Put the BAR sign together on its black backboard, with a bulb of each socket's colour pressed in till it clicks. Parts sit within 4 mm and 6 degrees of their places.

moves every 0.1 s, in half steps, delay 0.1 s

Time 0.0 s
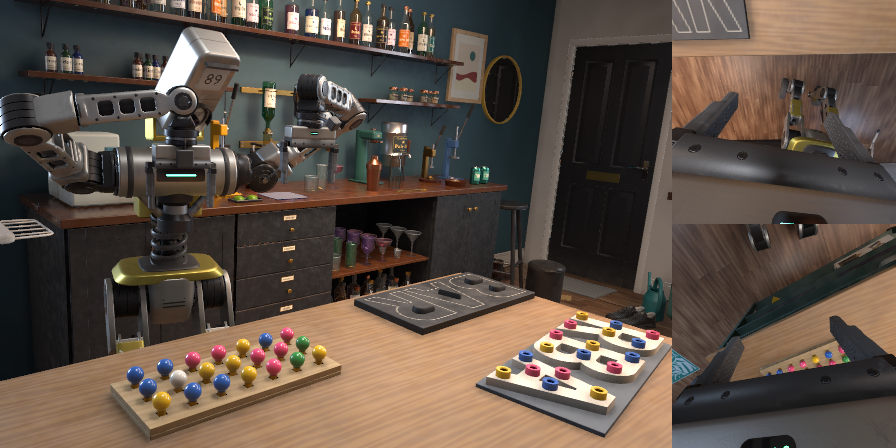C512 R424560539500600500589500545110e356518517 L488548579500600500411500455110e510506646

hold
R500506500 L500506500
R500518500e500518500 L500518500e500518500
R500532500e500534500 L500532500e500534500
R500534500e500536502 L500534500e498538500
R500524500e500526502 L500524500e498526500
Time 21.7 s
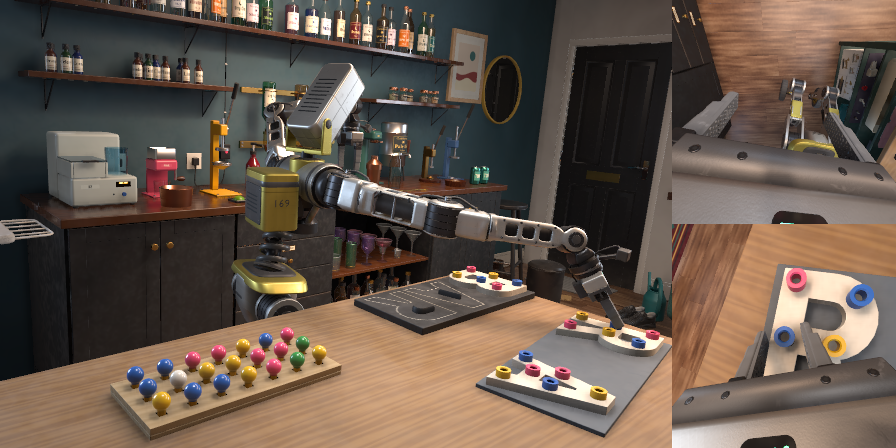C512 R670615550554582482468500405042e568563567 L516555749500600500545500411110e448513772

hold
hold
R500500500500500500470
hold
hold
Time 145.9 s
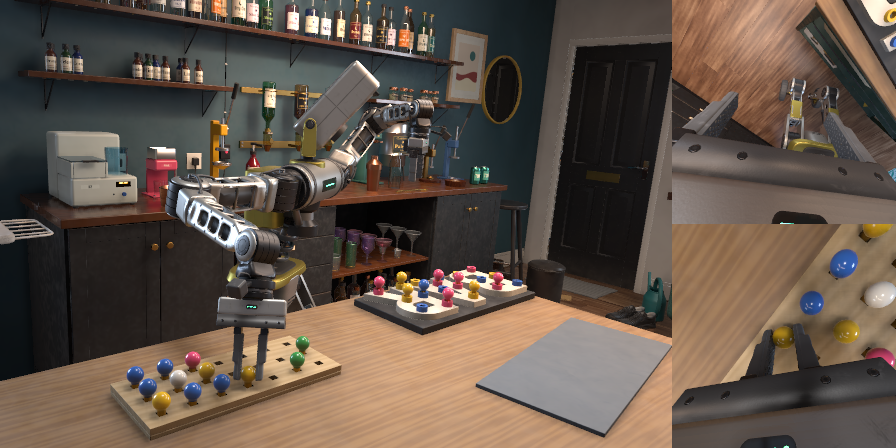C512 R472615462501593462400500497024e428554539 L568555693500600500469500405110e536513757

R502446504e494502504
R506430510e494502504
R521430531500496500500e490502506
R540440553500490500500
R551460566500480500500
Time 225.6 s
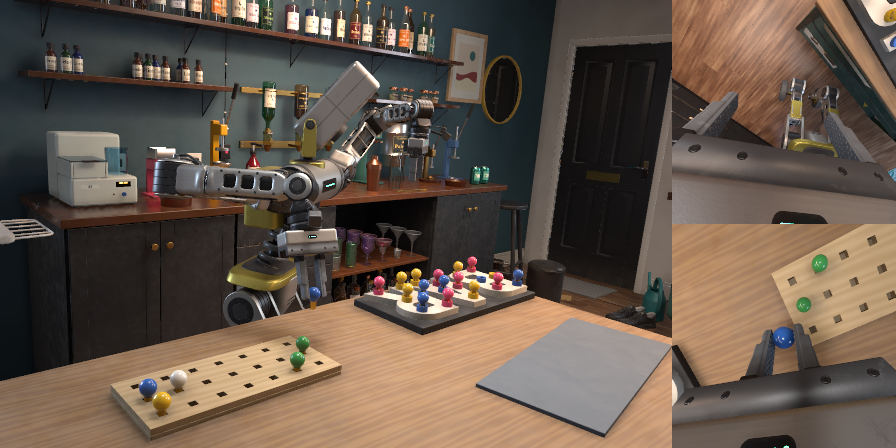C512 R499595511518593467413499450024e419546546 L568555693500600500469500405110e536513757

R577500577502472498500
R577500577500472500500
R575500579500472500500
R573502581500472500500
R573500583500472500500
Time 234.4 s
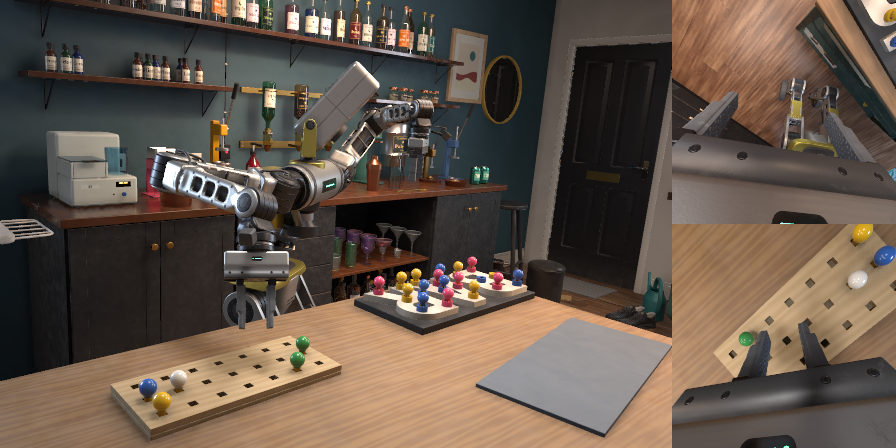C512 R471599474507589456401500483036e416543550 L568555693500600500469500405110e536513757

R413498433498528500500
R413498433498528500500e513512483
R418502437498530502500e517516481
R424506443496532502500
R436510450496524500500
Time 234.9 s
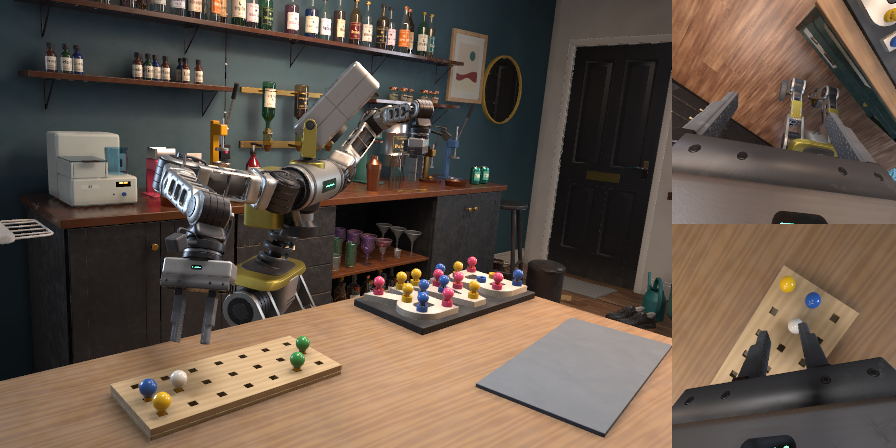C512 R447599456496589455400500509036e419545546 L568555693500600500469500405110e536514757

R448518458498512500500
R467524473
R486526489
R496518498
hold
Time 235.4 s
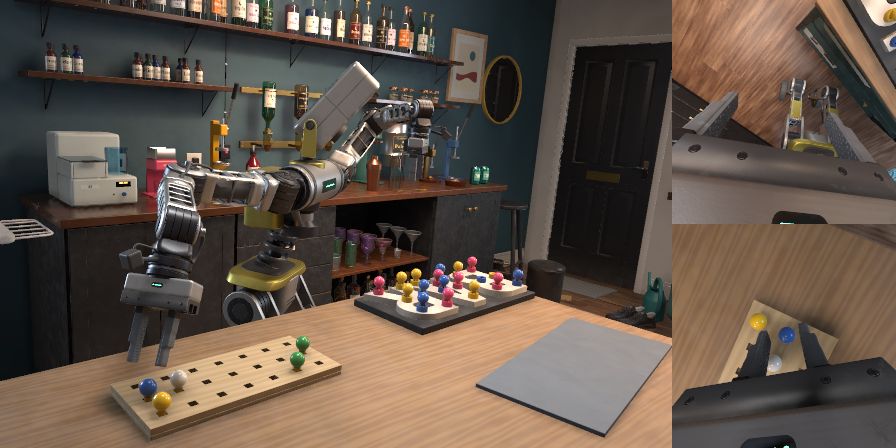C512 R435604447490588454402500521036e424548542 L568555693500600500469500405110e536514757

hold
hold
R500514500
R502528500
R502538500
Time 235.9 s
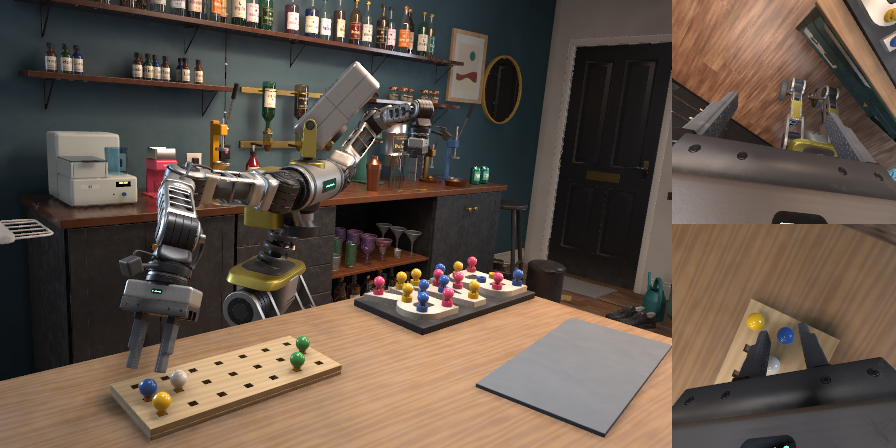C512 R435607447490588454402500521036e424548542 L568555693500600500469500405110e536513756

R502540500
R500534500
R500522500
R500510500
hold
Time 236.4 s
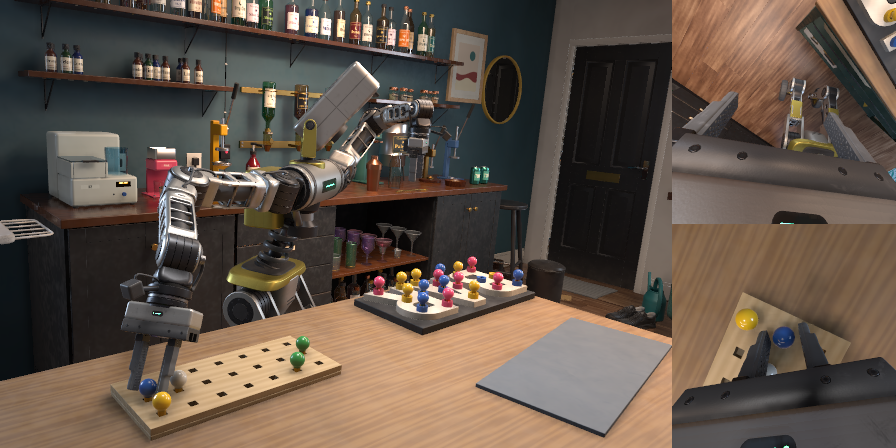C512 R436615447490588454402500521036e425550541 L568555693500600500469500405110e536513756

hold
R500500500500500500479
hold
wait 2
R500498500
R500486500
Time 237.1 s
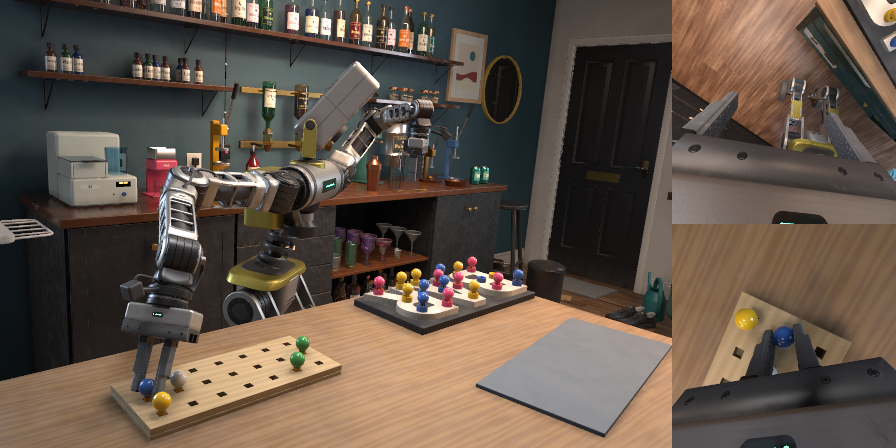C512 R436615447490588454402500521024e425550541 L568555693500600500469500405110e536514756

R500468500
R502446502e490494508
R508430508
R529430523500496500500
R552440540500488500500
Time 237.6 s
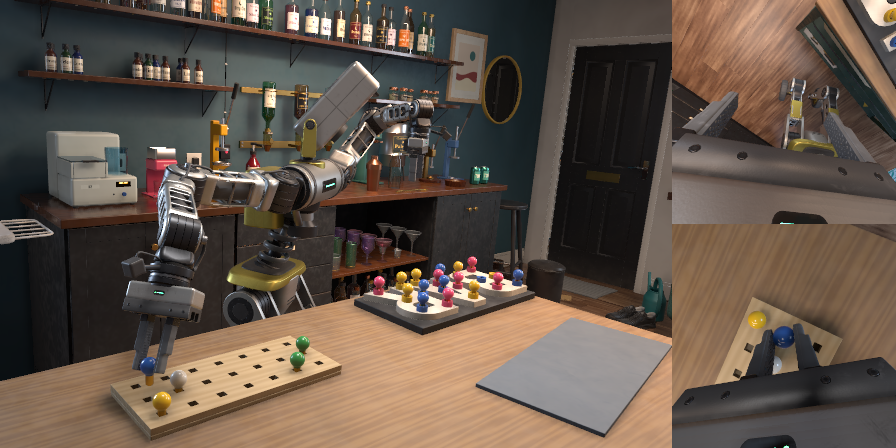C512 R437604447490588454402500521024e423548542 L568555693500600500469500405110e536513756

R570460555500480500500
R580480563500472500500
R587494567502470500500e479494523
R589500569502474500500e485498517
R589502571502476498500e490498510
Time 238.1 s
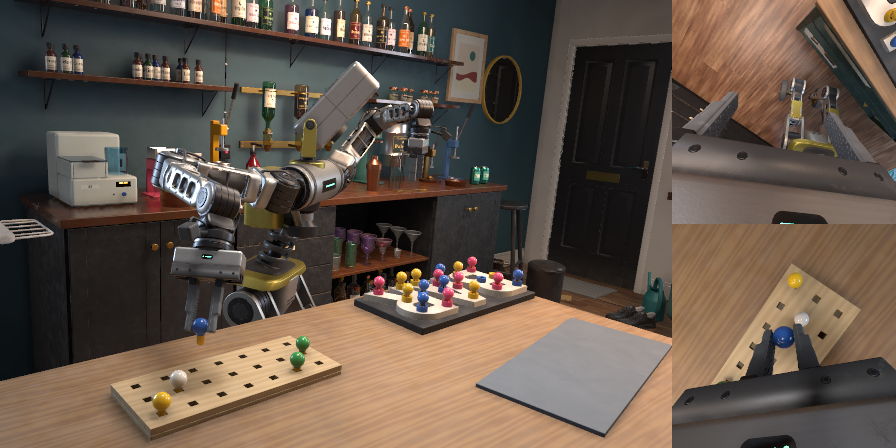C512 R455595462499588453400499501024e417543549 L568555693500600500469500405110e536514756

R589502571502474498500e494496506
R587502571500474500500e498498502
R587502571500474500500e504500496
R587502573502474500500e508502492
R587500573502476500500e513504485
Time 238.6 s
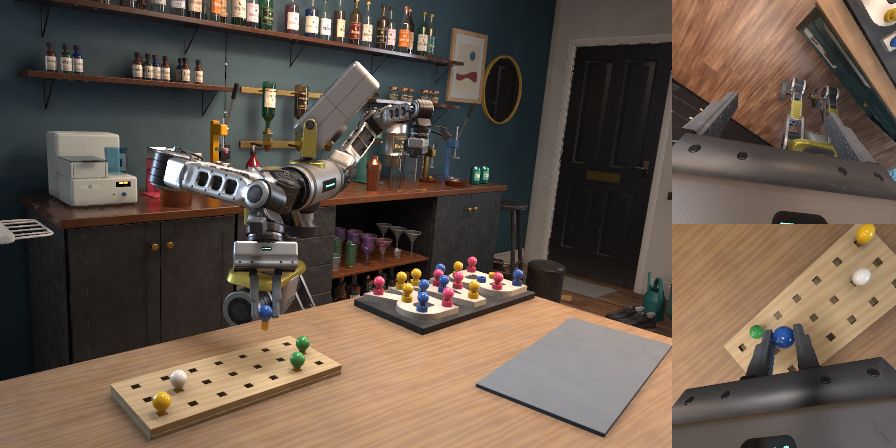C512 R479595482510588454402499478024e416542550 L568555693500600500469500405110e536513757

R585500573500476500500e517506481
R585500573500474498500e523508477
R583502575502474498500e527512473
R583502575502474500500
R583500575500476500500
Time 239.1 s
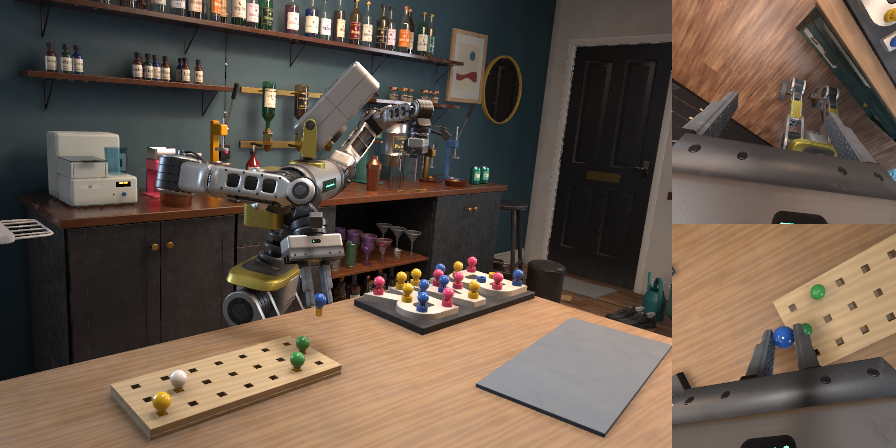C512 R502595502521588458410500455024e421544545 L568555693500600500469500405110e536513756

R581500577500476500500
R581500577500474500500
R581500577502474500500
R581500577502476500500
R581500579500476500500
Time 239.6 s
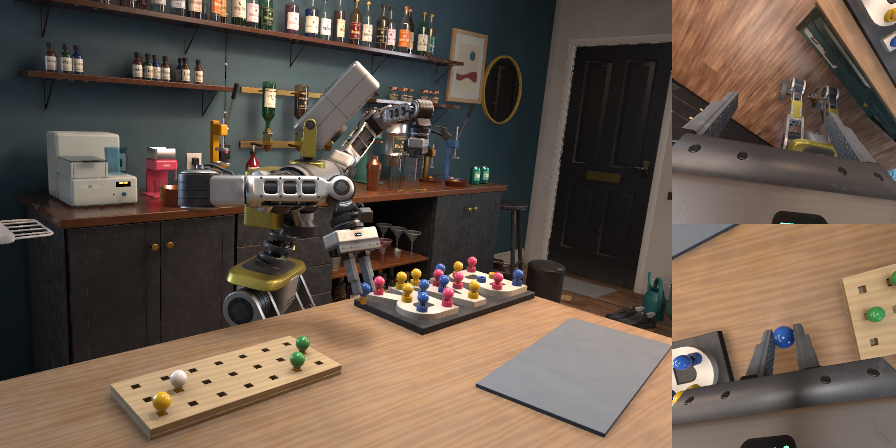C512 R525595523530588464424500436024e437550534 L568555693500600500469500405110e536513757

R579502579500474500500
R577500579500474498500
R579500579500476498500
R579500581500476500500e612538496
R577500583500474500500
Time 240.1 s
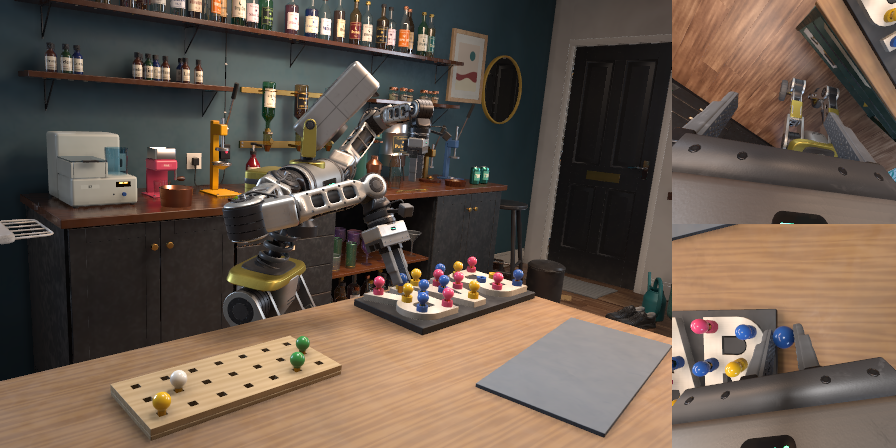C512 R546595544538588472440500420024e463563527 L568555693500600500469500405110e536513757

R575498583500474500500
R575500583500474500500
R575500583500474498500
R573500583500476498500
R573500585502476500500
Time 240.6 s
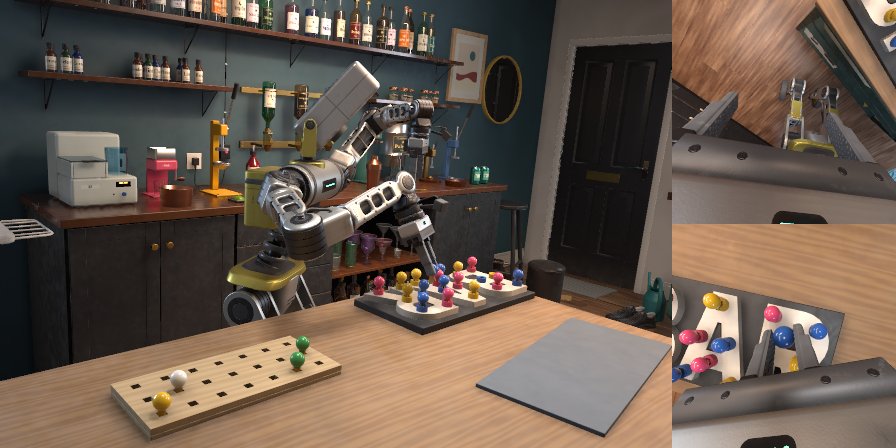C512 R567595567543588482462499408024e493570531 L569555693500600500469500405110e536513757

R573500585502474500500
R571500585500474498500
R571500585500476498500e572494551
R571500585500476500500
R571500585500474500500
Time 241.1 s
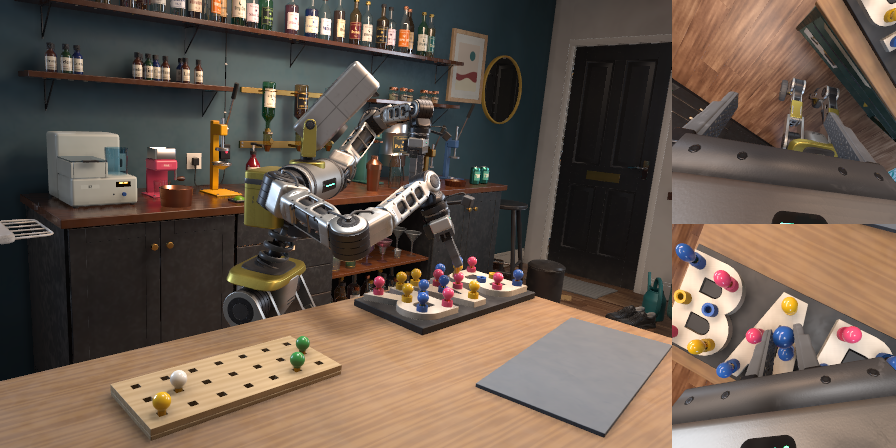C512 R589595593546588493486500401024e519570548 L568555693500600500469500405110e536513756

R569500585502474498500
R565504582502472498500
R559510576500470498500
R548522560500480498500
R536534543
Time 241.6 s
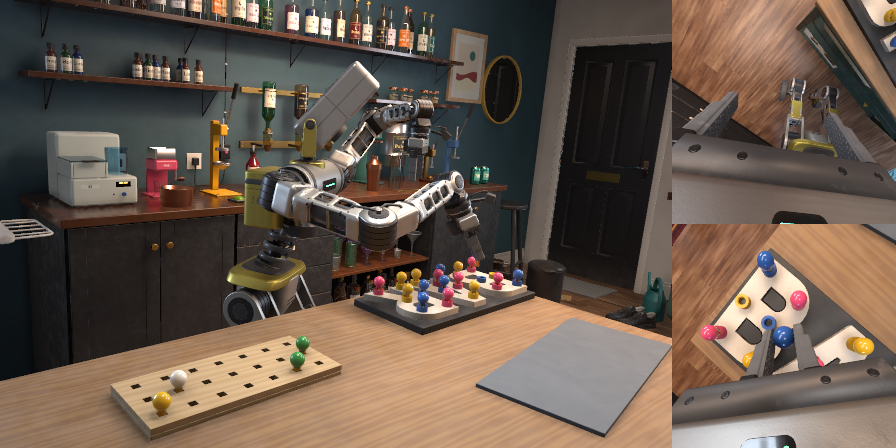C512 R605596613546588504510500400024e531569562 L568555693500600500469500405110e536513756

R519538523
R508530508
R502516500
hold
hold
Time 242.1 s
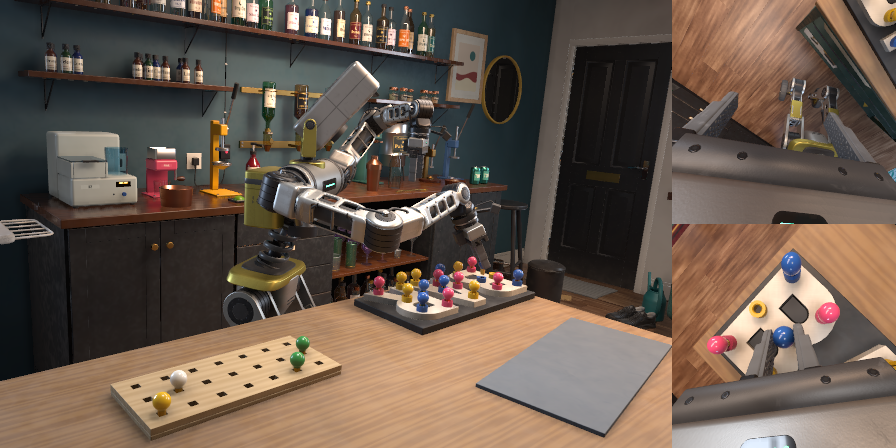C512 R610604619547588506513500401024e533572567 L568555693500600500469500405110e536513757

hold
R498506498
R498512498
R500514500
R500514500
R500516500
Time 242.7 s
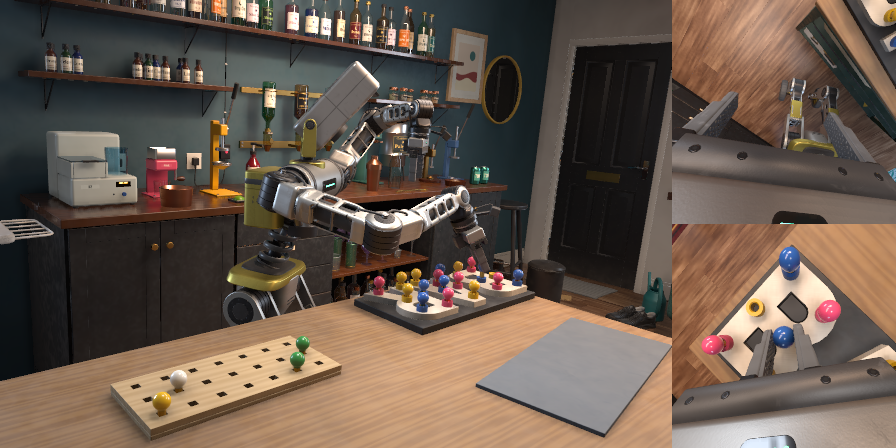C512 R610606619547588506512500401024e533573567 L568555693500600500469500405110e536513757

R500520500
R500528500
R500534500500500502500
R500546500
R500550498
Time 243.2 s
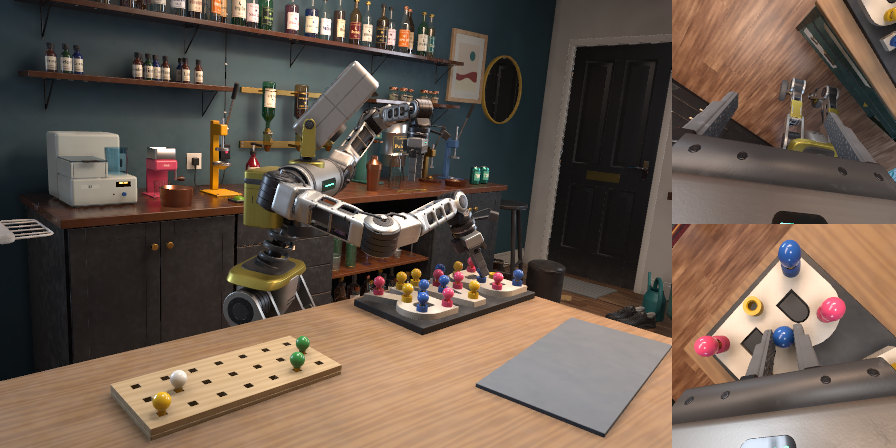C512 R610609619549587506512500401024e532575567 L568555693500600500469500405110e536513757

R500534498
R500516498
R500512498
R500510500
hold
